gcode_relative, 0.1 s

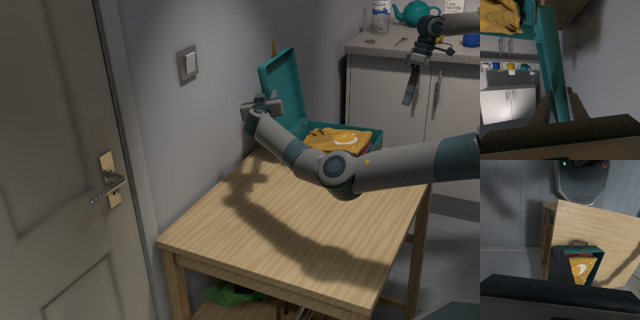R 309 -462 177, 23 25 -94, 21 93 30, 0. L 757 -289 256, 9 -99 -6, 98 10 -17, 37. Base. Camera 401 1249 858, 26 -84 -47, -96 -26 -7

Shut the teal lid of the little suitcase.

T1 G91 G1 X0.0 Y0.0 Z0.0 A0.0 B0.0 C0.0 S1.0
T2 G91 G1 X-7.0 Y1.7 Z3.0 A-0.6 B-2.1 C-0.5 S36.5
